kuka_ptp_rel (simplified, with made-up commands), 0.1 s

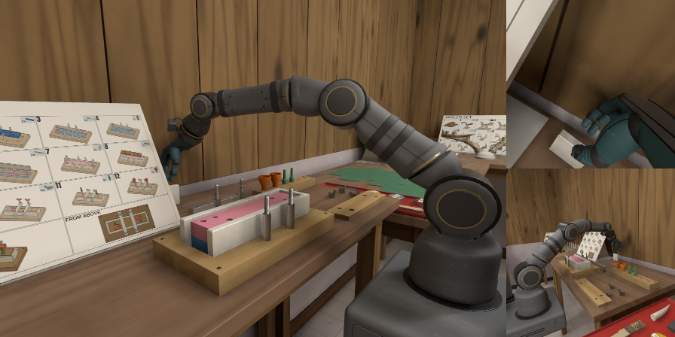R joints -10 44 13 52 -16 46 35, 666 196 80, 3 26 -97, 99 -11 0, 24, tips 13 21 104, 20 58 106, 6 58 105. Torso joints 416. Base. Camera -6 598 238, 66 -73 -18, -74 -67 -1

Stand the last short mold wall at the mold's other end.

PTP_REL {A1 -0.14, A2 0.29, A3 -0.22, A4 0.74, A5 -0.14, A6 -1.03, A7 0.31}
GRIP(24.5)
